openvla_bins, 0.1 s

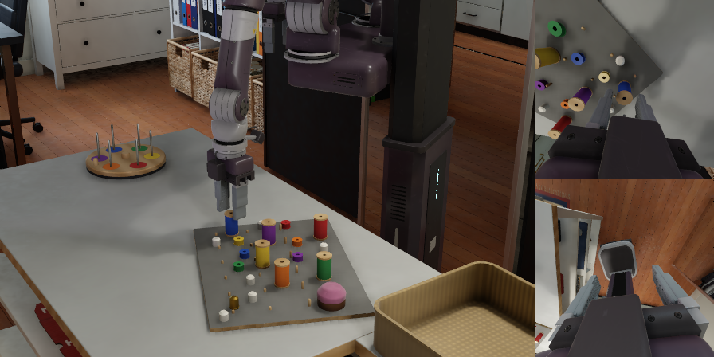R 31 -380 2333, 1 92 40, 50 -35 79, 94. L -75 62 1689, 0 92 40, -66 -30 69, 42. Base. Camera 789, -1 -92 -39

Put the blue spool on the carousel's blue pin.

128 128 128 128 128 128 255 128 132 130 128 128 128 115 128 128 128
